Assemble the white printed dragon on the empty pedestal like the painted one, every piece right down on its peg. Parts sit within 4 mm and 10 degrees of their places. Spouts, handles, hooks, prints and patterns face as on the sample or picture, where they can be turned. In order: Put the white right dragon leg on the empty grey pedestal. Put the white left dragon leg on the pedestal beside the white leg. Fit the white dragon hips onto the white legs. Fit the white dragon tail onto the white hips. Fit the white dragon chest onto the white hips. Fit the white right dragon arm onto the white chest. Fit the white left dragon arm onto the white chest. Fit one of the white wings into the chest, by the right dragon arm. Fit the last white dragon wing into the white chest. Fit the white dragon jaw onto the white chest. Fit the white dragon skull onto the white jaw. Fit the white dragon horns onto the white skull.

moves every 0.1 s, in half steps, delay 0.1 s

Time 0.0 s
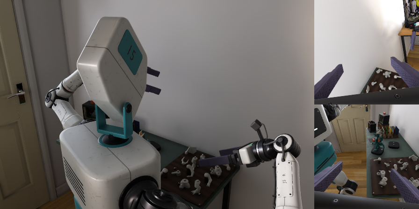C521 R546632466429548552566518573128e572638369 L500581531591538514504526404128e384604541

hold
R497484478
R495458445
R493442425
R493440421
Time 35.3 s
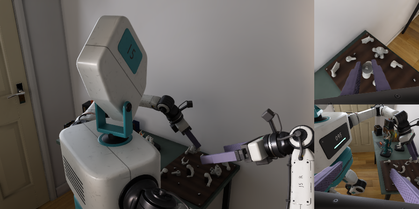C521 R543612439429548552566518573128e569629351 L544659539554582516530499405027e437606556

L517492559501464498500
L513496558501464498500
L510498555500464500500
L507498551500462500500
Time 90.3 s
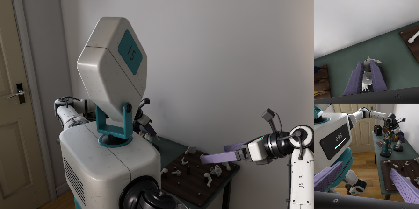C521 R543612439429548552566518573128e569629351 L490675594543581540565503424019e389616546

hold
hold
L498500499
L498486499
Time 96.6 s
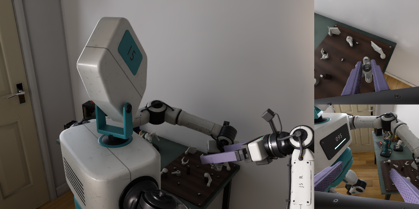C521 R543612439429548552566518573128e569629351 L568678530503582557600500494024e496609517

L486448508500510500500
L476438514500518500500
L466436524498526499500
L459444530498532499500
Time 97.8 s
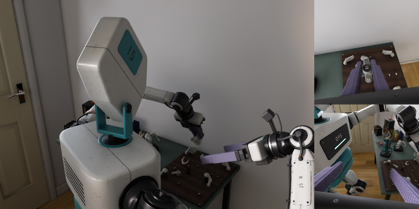C521 R543612439429548552566518573128e569629351 L545651546540582542575497434024e453593549

L457488529497536501500
L457490531498536499500
L457492529500536500500
L456496528500536500500
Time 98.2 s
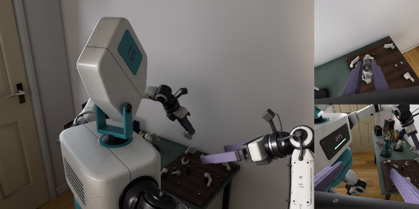C521 R543612439429548552566518573128e569629351 L536649553550582529554496416024e433598554

L456498528500536500500
L457498529500536500500
L457500529497536501500
L457500531497536501500
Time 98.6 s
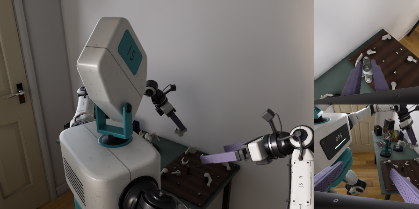C521 R543612439429548552566518573128e569629351 L526648559556582514529496405024e416604554

L457500531500536500500
L457500529500536500500
L457500529500536500500
L457502531500536500500
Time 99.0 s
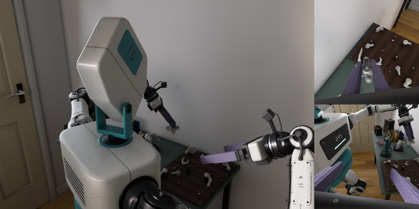C521 R543612439429548552566518573128e569629351 L517648566558582497502494400024e406608553

L457502529500536500500
L457500529500536500500
L456500528501536503500
L456500528499536502500
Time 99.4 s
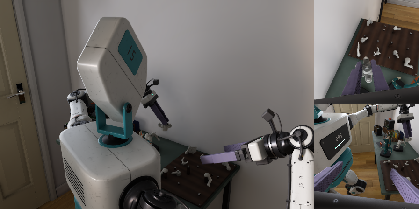C521 R543612439429548552566518573128e569629351 L507648573555581481475494403024e404610552

L457500529500536500500e521488506
L457504529500536500500e529488508
L457504529502536501500
L457510529499536502500
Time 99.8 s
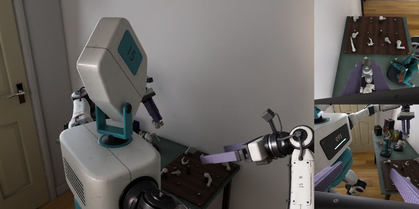C521 R543612439429548552566518573128e570629351 L497648579547581466450493414024e409609553

L457516529499536502500
L459522530500536500500
L463532525502530501500
L472540518501522503500
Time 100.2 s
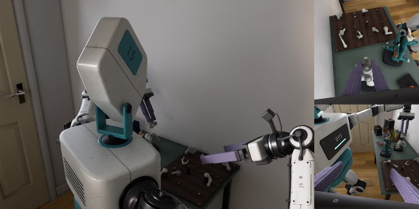C521 R543612439429548552566518573128e569629351 L488652586536581454428493431024e420608556

L486538510
L497530503
L499516502
L500506500
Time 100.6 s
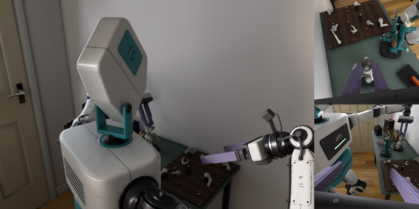C521 R543612439429548552566518573128e569629351 L485660587532581452424492436024e425610556

L500500500500502500500
hold
L502500501500500500500
hold
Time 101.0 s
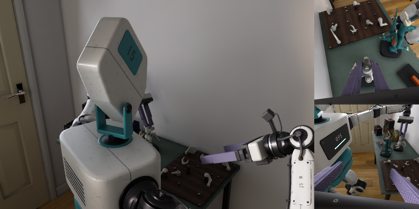C521 R543612439429548552566518573128e569629351 L485660588532581451423492436024e425611556

L500500500
L500502500
L501504498
L501506498
L500508500501498498500
L498508499503500497500
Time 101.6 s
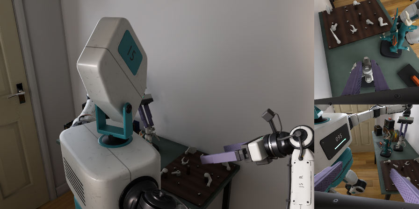C521 R543612439429548552566518573128e569629351 L486661587532581451423492436024e425611556

L495508496506502496500
L496510494506502494500
L496510494506500494500
L497512497
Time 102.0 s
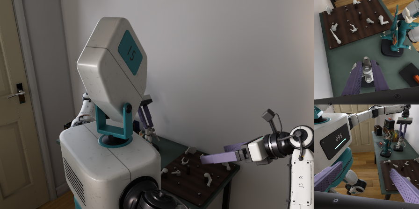C521 R543612439429548552566518573128e569629351 L485662587535582454423497437024e419612556

L498514499
L498518499
L498518499
L500520500
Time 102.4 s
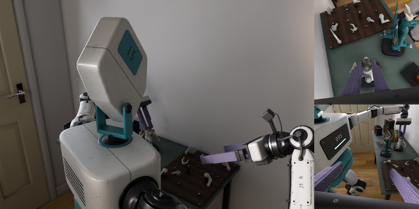C521 R543612439429548552566518573128e569629351 L485664586536582456423500437024e416613555

L499526502
L499530502
L499536502
L501504503501500503500
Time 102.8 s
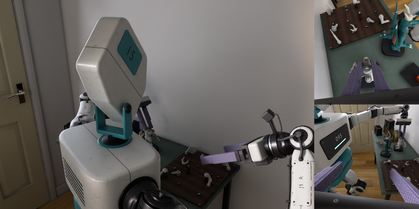C521 R543612439429548552566518573128e569629351 L485664586537581455423500437024e417613555

L501504503501500503500
hold
L500504500
hold
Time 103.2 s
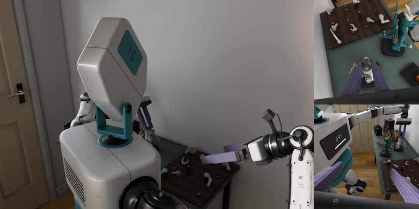C521 R543612439429548552566518573128e570629351 L485664586536582455423500437024e417613555

hold
L500500500
hold
hold
hold
L500500500500500500520
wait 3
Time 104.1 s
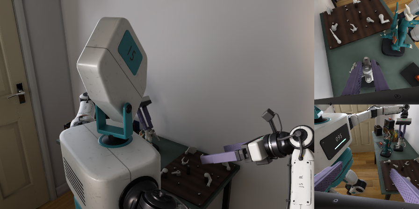C521 R543612439429548552566518573128e570629351 L485664586536582455423500437024e416613555

hold
hold
L500496500
L500484500
L501466496502500501500
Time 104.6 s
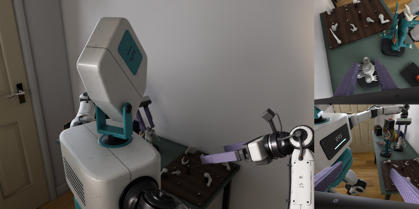C521 R543612439429548552566518573128e569629351 L485663586536582455423500437044e416613555

L506448483507498505500
L512440462511496510500
L520446439516494514500
L526458422520492520500
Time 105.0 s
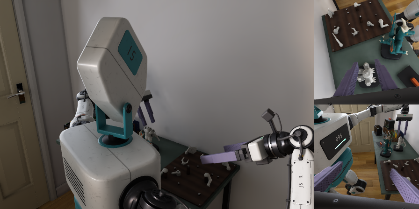C521 R543612439429548552566518573128e570629351 L486653582534585460424500435044e413609555

L530470413523492523500
L532478407523490523500
L532488405523490523500
L531496405523490525500e545464504
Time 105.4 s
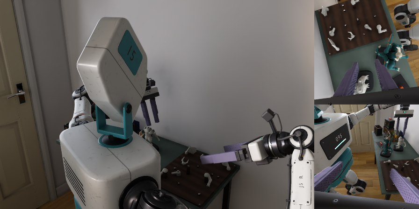C521 R543612439429548552566518573128e570629351 L492646563521595479428500430044e411606554

L532498405523490525500
L532502407523490525500
L529512408520490527500
L529530415517490523500
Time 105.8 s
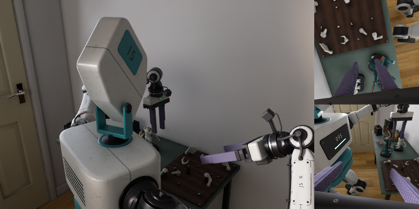C521 R543612439429548552566518573128e570629351 L499645542503600499434501425044e425597554

L523558430514492520500e588484487
L517582447512494515500e572502490
L513596464507496509500e555522495
L509598476502498505500e539532499
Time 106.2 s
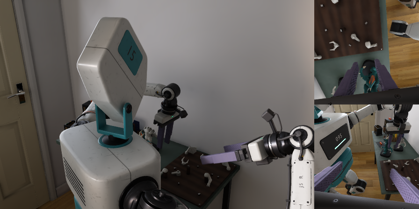C521 R543612439429548552566518573128e570629351 L504657526487598512438501421044e445594551

L505586487501500503500
L502568494
L501546498
L500526500
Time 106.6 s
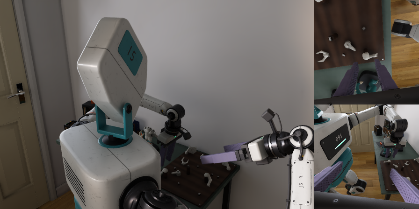C521 R543612439429548552566518573128e570629352 L505676523483598514439501421044e452600551

L500510500500500500500
hold
L500500500
hold
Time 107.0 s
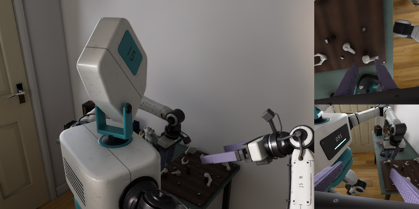C521 R543612439429548552566518573128e570629352 L505680523483598514439501421044e453602551

hold
L500508500498498499500
L499518502
L499524502
L500526500
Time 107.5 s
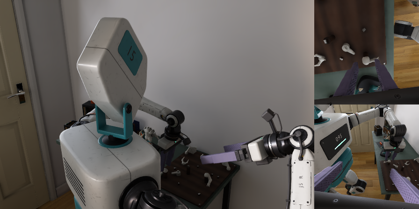C521 R543612439429548552566518573128e570629351 L505682523483598513440500420044e452603552

L500522500
L500516500
L500508500
hold
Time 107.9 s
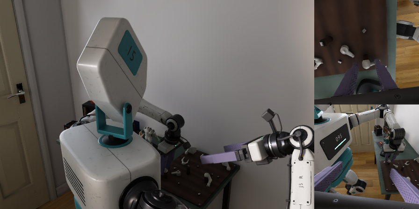C521 R543612439429548552566518573128e570629351 L505687523483598513440500420044e453605552

L500500500
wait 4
L499500502
hold
hold
hold
L500500500500500500460
L500500500500500500460
L500500500500500500460
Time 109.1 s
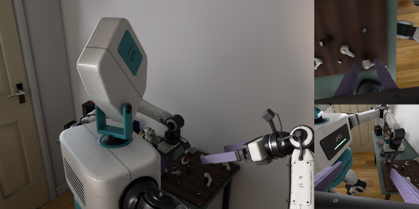C521 R543612439429548552566518573128e570629351 L505687523483598513440500420044e453606552

hold
L500500500500500500471
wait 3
L500498500
L502492501
L502488501
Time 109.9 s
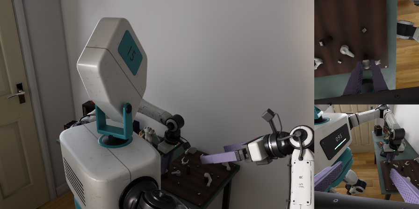C521 R543612439429548552566518573128e570629351 L505687523483598513440500420021e453606552

L504482501501500498500
L504478501
L504474501
hold
hold
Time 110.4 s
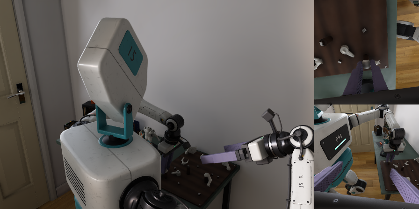C521 R543612439429548552566518573128e570629352 L505687523484598512440500420021e452606552

hold
hold
hold
L504472501
hold
hold
hold
hold
hold
hold
hold
hold
hold
L504472501
hold
hold
hold
hold
hold
L504470501
hold
hold
hold
hold
hold
hold
hold
hold
hold
hold
hold
hold
L506468502
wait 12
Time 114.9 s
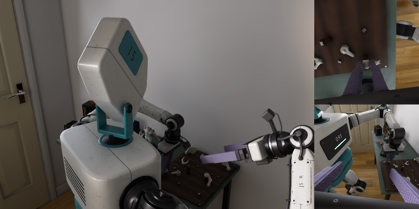C521 R543612440429548552566518573128e570629352 L505686523483598512440499420021e452605552

L506468500
L506466500
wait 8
L506466500503500497500
hold
hold
hold
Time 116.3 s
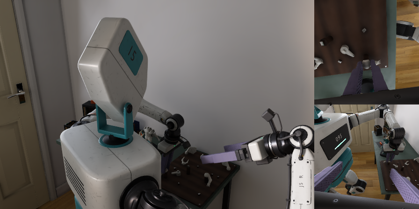C521 R543612440429548552566518573128e570629352 L505686523484598512440500420021e452605552

hold
hold
hold
hold
hold
hold
hold
hold
hold
hold
hold
hold
L506466500
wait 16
L506466500
hold
hold
hold
hold
hold
hold
hold
hold
hold
hold
hold
hold
hold
hold
hold
L506466500
hold
hold
hold
hold
hold
hold
hold
hold
hold
hold
hold
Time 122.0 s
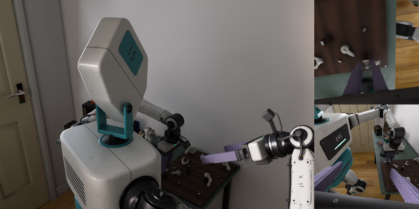C521 R543612440429548552566518573128e570629351 L505685523484598512440500420021e452605552

hold
hold
hold
hold
hold
L506466500
hold
hold
hold
hold
hold
hold
hold
hold
hold
hold
hold
hold
hold
L506466500
hold
hold
hold
hold
hold
hold
hold
hold
hold
hold
L506466500
hold
hold
hold
hold
hold
hold
hold
hold
hold
hold
hold
L506466500
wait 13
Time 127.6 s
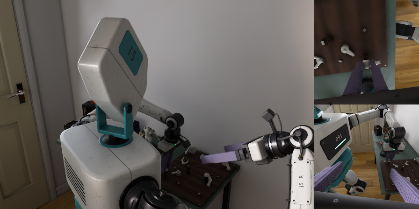C521 R543612440429548552566518573128e570629351 L505685523484598512440500420021e452605552

L506466500
hold
hold
hold
hold
hold
hold
hold
hold
hold
hold
hold
hold
L506466500
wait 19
L506466500
hold
hold
hold
hold
hold
hold
hold
hold
hold
hold
hold
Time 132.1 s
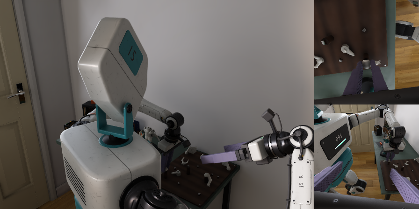C521 R543612440429548552566518573128e570629351 L505685523484598512440500420021e452605552

hold
hold
L498504499
hold
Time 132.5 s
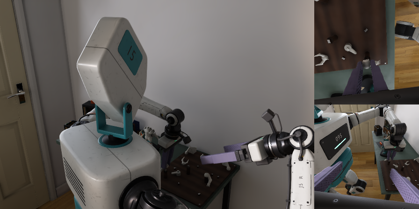C521 R543612439429548552566518573128e569629351 L506680523485598513440502420021e452603552

hold
hold
L500486500
L499468502
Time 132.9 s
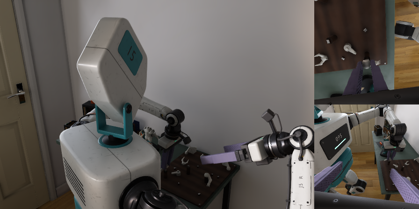C521 R543612439429548552566518573128e569629351 L506680523484598513440501420021e452603552

L500446513
L500430523499502502500e482466498
L500420540499504502500
L498420557500504500500
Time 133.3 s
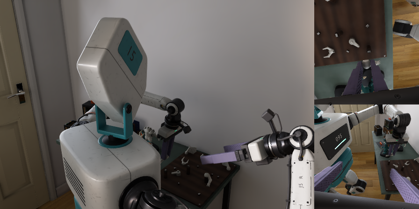C521 R543612439429548552566518573128e570629351 L506667527485598513439501421021e450598552

L497428573500506500500
L494438585499508502500
L490454592499508502500e470480500
L484466596502508501500e467478498
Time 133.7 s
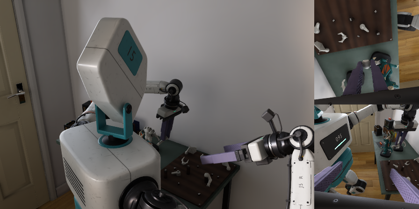C521 R543612439429548552566518573128e570629351 L505652544485598512435499424021e443594552

L476478600503508499500e465492502
L468488599500508500500
L457496595500510500500
L449500592502510501500
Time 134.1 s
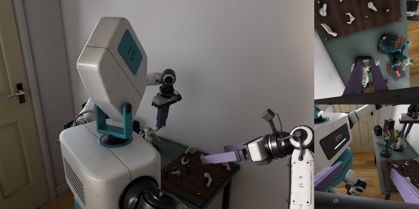C521 R543612439429548552566518573128e569629351 L501648563486598513431499428021e436592553

L442500588502508501500
L436504581499508502500
L435520574499508502500
L439536567502508501500
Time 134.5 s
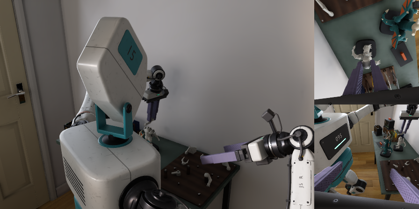C521 R543612439429548552566518573128e569629351 L486649585486598513426499433021e426596554

L454550549502506501500
L473556528e478518501
L489546513e489510500
L497528503500502500500e494506500
